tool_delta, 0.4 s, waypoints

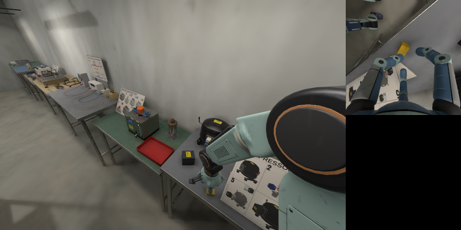R 183 621 308, 15 99 6, 25 -9 96, 41, tips 0 -8 147, 34 19 147, -34 20 147. Base. Camera 699, 0 55 84, 100 0 0

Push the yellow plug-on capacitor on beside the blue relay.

R494488512501497494501t500500500i501501500m500499500 B500500500
